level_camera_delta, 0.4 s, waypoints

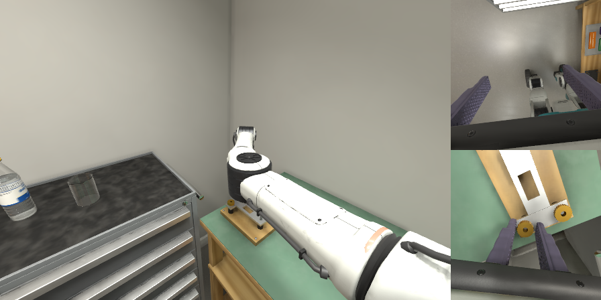R 72 489 616, 0 100 0, -99 0 -12, 34. L -343 242 64, 0 100 0, 77 0 64, 128. Base. Head -40 25. Camera 561, 0 42 91, 100 0 0

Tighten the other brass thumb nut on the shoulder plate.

R500500500500409500500 B500500500
